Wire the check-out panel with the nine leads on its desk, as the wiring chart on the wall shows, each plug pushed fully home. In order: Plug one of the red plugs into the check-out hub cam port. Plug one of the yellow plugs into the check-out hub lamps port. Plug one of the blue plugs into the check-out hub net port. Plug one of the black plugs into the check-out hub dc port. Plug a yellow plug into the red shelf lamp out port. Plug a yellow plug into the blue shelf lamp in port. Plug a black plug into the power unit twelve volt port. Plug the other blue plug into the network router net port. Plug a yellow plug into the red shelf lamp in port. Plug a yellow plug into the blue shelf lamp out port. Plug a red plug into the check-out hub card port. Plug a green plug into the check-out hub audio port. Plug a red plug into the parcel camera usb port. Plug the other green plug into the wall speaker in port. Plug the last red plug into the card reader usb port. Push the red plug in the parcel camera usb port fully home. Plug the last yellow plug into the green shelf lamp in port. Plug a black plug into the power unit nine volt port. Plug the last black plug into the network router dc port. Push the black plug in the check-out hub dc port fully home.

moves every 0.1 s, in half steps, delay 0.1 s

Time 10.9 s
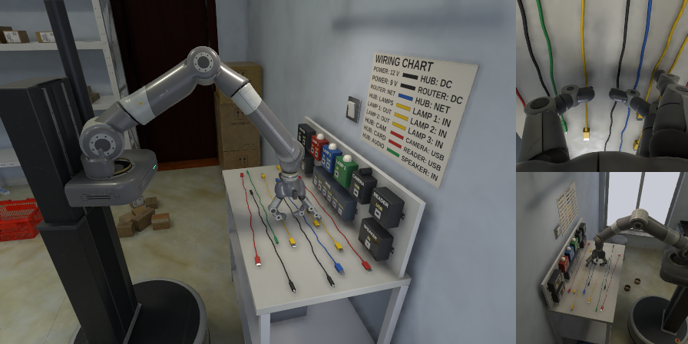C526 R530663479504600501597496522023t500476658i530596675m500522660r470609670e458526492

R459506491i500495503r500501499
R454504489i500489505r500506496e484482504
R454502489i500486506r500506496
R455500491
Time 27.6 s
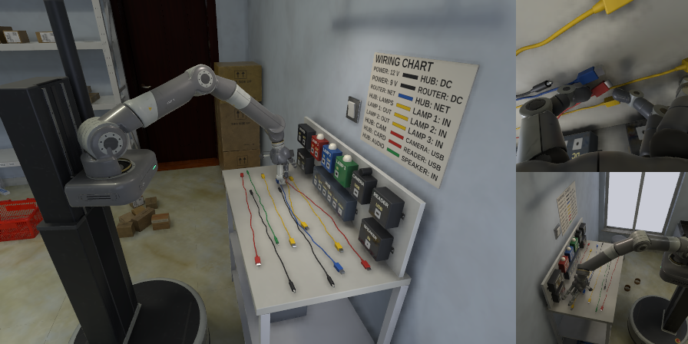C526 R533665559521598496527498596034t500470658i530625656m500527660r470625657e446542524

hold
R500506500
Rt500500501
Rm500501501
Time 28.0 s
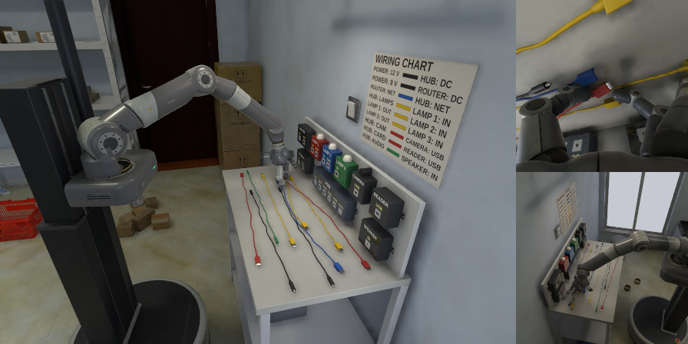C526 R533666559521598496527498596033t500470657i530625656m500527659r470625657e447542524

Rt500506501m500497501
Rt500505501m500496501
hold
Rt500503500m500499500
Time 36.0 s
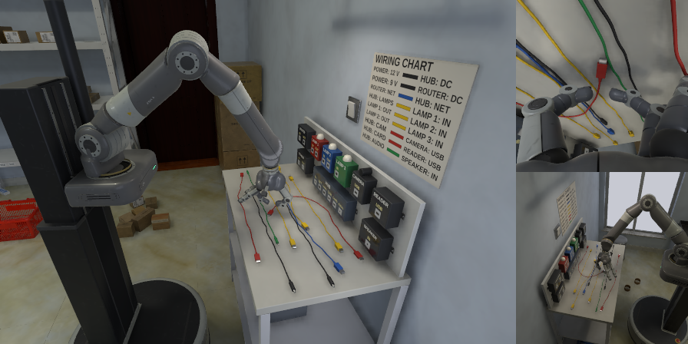C526 R515657496506598521406498535025t500474658i530626656m500522660r470620661e455514453

R500470500r500503497
R500482502t500501500
R500490502r500503497
R500496500r500503497
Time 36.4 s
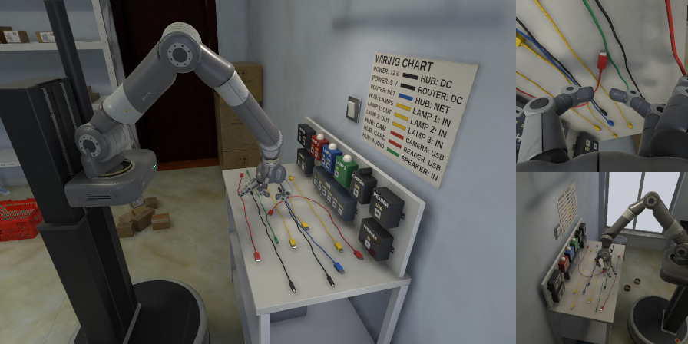C526 R515650496506598521406498535023t500475658i530625657m500522660r470618663e451510452

Rr500503497
hold
Rr500505496
Rr500506495
R500498500500502500500
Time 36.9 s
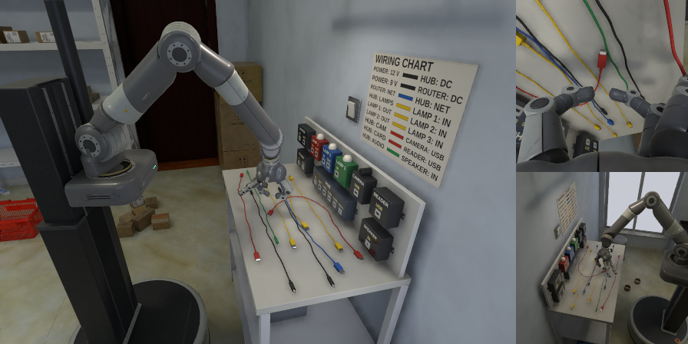C526 R515650496506598521406498535023t500476658i530625657m500522660r470616665e451509452

R500498500500508500500r500505496
R500496500500514498500r500505496
R498492500502522498500r500505496
R500490500502528498500r500503497
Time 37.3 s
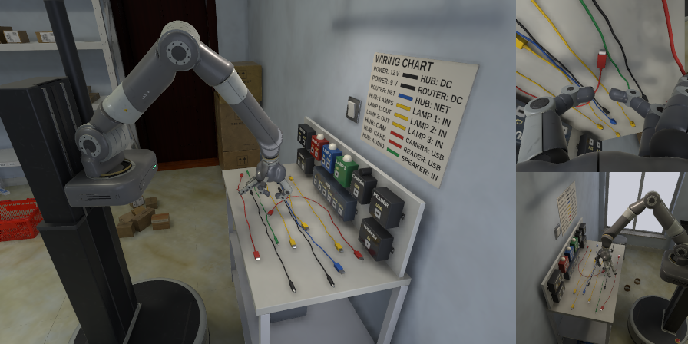C526 R515649496507598520408498540023t500476658i530625657m500522660r470621660e450508453

R500488498502534498500
R500488500502536498500
R500488500504536498500
R500488500504536498500
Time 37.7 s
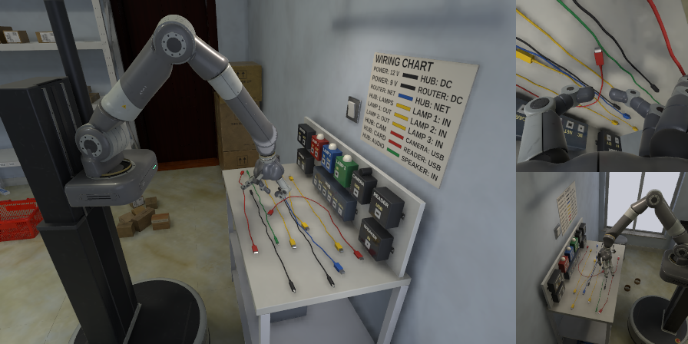C526 R515647496514597519421499562023t500476658i530625657m500522660r470624657e446505457

R502488500502536498500
R498488502502536500500
R500488502502536498500
R500490498502536498500
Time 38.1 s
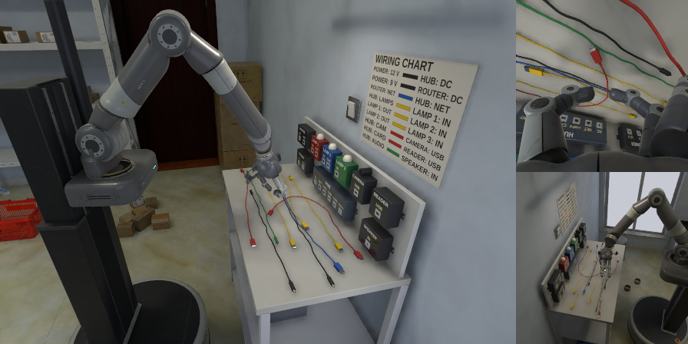C526 R515644496520596517441498581023t500476658i530625657m500522660r470624657e443501462

R500492500502536498500
R500496500500536496500
R498498500498536496500
R498500502498536496500
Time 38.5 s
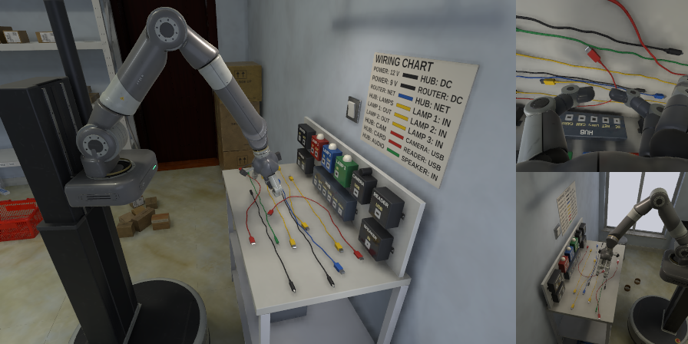C526 R515643496526596511466498594023t500476658i530625657m500522660r470624657e439498471

R500500500498536496500
R500500500498536496500
R498500500496538497500e477508575
R498500500496536497500
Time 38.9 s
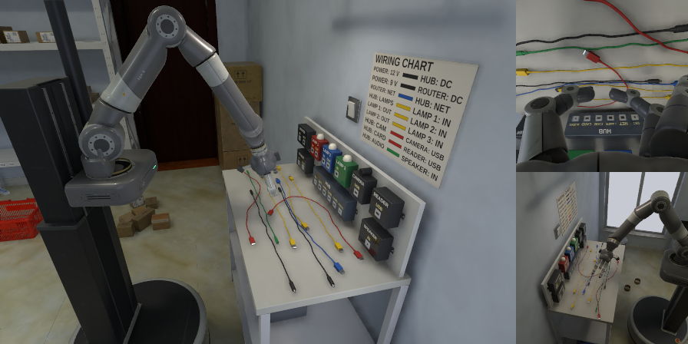C526 R515643496531595503494499600023t500476658i530625657m500522660r470624657e435498483

R500500502498536496500
R502500498498536496500
R500500500498536496500e476520571
R500500502496536497500
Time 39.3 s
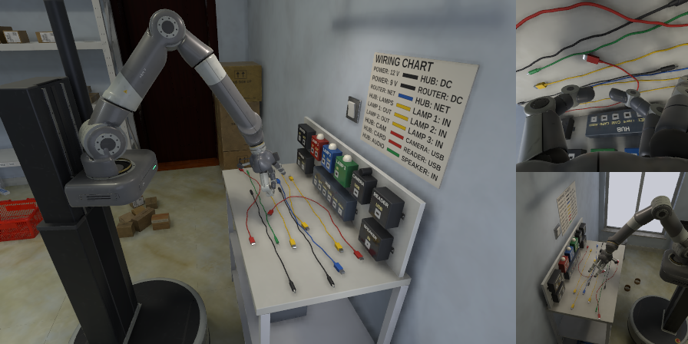C526 R515643496532594492523501597023t500476658i530625657m500522660r470624657e431501497

R498500502496536497500
R500500500498536496500
R502500498498536496500
R500502500498538496500
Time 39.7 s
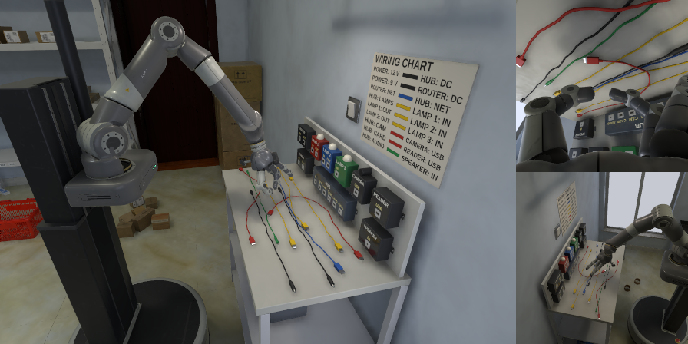C526 R515642496531593482549501587023t500476658i530625657m500522660r470624657e426506511

R500502502498536496500
R500500500496536497500
R502500498498536496500
R502500500498536496500
